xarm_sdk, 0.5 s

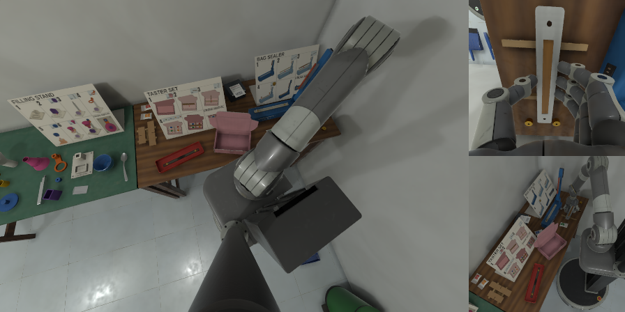R 249 -503 48, 0 0 -100, 97 -26 0, 33, tips 0 -30 175, 30 27 178, 0 27 178, -30 27 178. Camera -12 128 913, 31 -19 -93, -51 -86 0
arm.set_servo_cartesian([249.0, -502.7, 47.7, -179.7, -0.1, 74.9])
arm.set_gripper_position(186)
arm.move_thumb(0.0, -29.8, 175.4)
arm.move_index(30.3, 26.7, 177.9)
arm.move_middle(0.0, 26.8, 178.1)
arm.move_ring(-30.3, 27.0, 178.0)

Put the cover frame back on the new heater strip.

arm.set_servo_cartesian([256.8, -492.2, 76.1, -179.7, 0.0, 75.0])
arm.set_gripper_position(105)
arm.move_thumb(0.0, -18.8, 172.4)
arm.move_index(30.3, 21.9, 176.9)
arm.move_middle(0.0, 20.2, 176.3)
arm.move_ring(-30.3, 21.9, 177.1)
